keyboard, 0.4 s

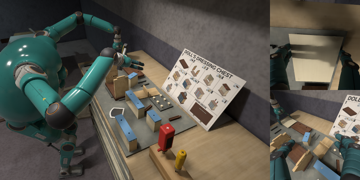R -21 438 819, 38 56 74, 89 0 -45, 111, tips 0 -65 145, 12 63 147, -12 63 147. L -144 659 1351, 1 100 0, 89 -1 45, 126, tips 0 74 145, 12 -71 146, -12 -71 146. Base. Camera 689, 0 60 80, 100 0 0

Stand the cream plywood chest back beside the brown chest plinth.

L> x16 thumb 0 -15 4 index 0 10 3 middle 0 11 3
